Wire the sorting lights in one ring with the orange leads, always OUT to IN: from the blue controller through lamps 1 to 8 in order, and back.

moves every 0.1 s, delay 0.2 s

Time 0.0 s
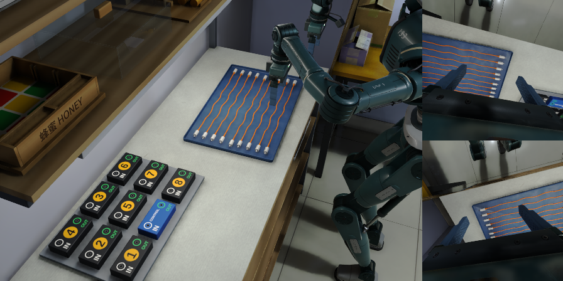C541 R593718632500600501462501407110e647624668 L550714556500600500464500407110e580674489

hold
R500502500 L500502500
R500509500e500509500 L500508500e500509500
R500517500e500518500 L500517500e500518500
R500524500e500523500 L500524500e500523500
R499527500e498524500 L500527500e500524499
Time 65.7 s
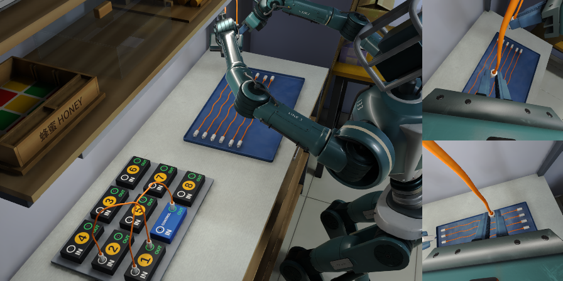C541 R517704641441576526540500592013e623684618 L508704605504577564600500494013e524679499

B485532529
B487530527
B489526524
B490522520
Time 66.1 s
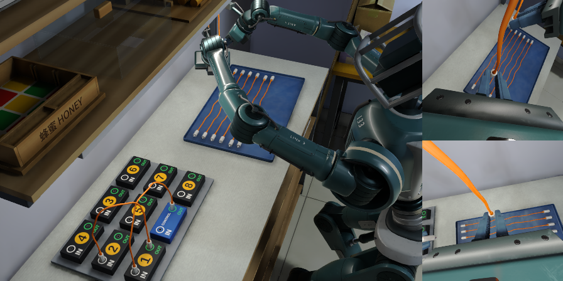C541 R500704610438576520530500595013e608684601 L494704574497577564600500504013e521679473

B492518516
B494513512
B497508508
B499504503
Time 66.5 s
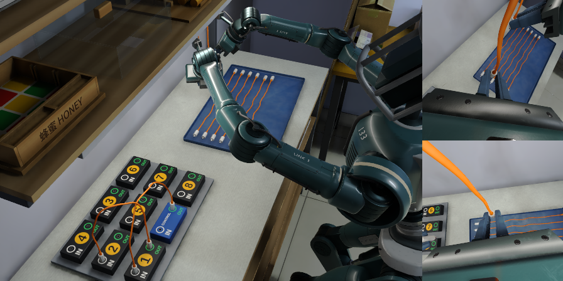C541 R492704594438576516525500597013e599684588 L488704558494577564600500509013e520679456

B500503502
B501505504
B501510508
B502515512
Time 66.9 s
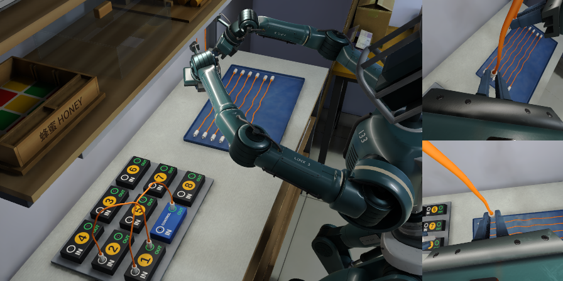C541 R489704589437576515523500597013e597684585 L486704553493577564599500511013e520679451

B503520515
B503523518
B504527521
B504530523
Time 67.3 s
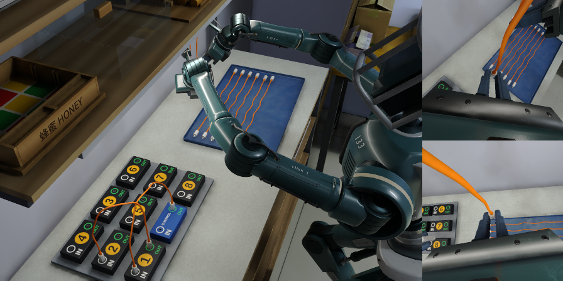C541 R481704578437576513520500598013e590684580 L479704542491577563599500514013e517679443

B504533525
B504535527
B505536529
B505537530
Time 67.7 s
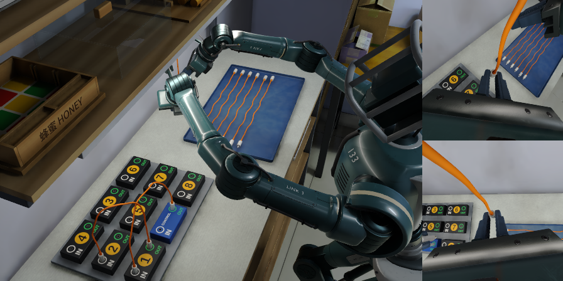C541 R466704557436576508513500599013e575684566 L467704521486577563598500521013e512679426

B505538531
B505539530
B505539530
B505538529
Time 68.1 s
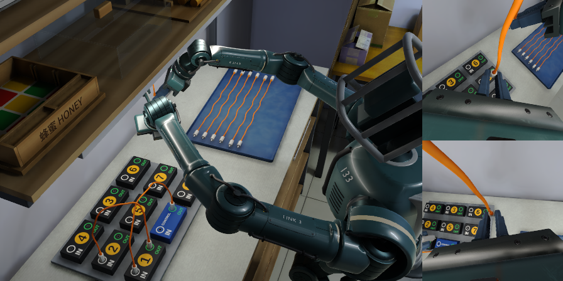C541 R450704529436576503504500600013e558684548 L454704493481577561595500530013e507679403

B505536529
B505534527
B504532525
B504529523
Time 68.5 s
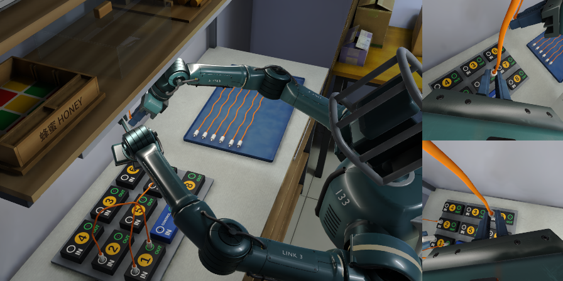C541 R436704500436576497495500600013e542684528 L443704464475577559592500538013e505679379

B504526520
B503522517
B503518515
B502514512
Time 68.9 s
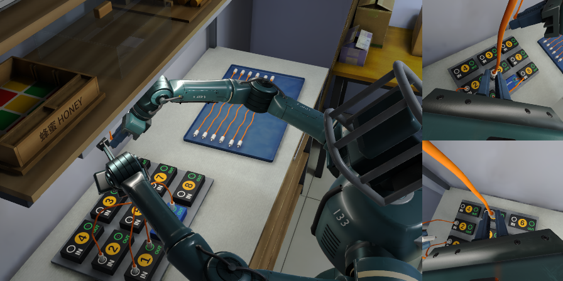C541 R427704477436576493489500599013e531684512 L437704442472577558590500544013e504679360

B501510508
hold
hold
hold
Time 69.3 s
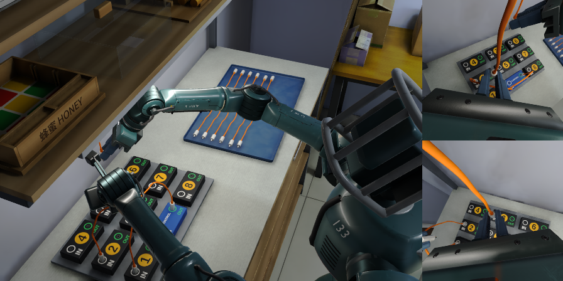C541 R424704466436576491486500599013e525684503 L435704432470577557588500547013e504679350

hold
hold
hold
hold
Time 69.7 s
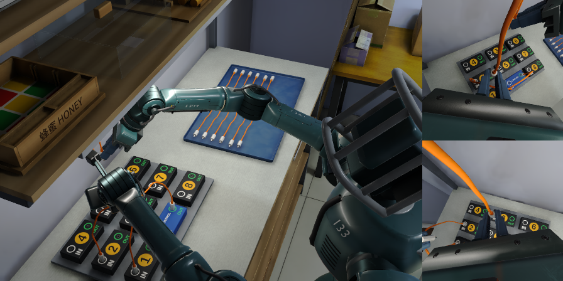C541 R424704467436576491486500599013e525684503 L435704432470577557588500547013e504679350

hold
R493519498 L492519501
R486538496 L485538502
R483550495 L481549503500499500500
R486548495 L484548502
